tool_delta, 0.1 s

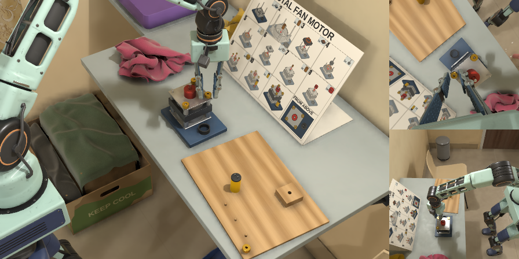R 38 970 1061, 0 100 0, -100 0 -8, 27. Base. Camera 1092, 0 73 69, 100 0 0

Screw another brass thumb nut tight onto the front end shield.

R500500500500500441500 B500500500
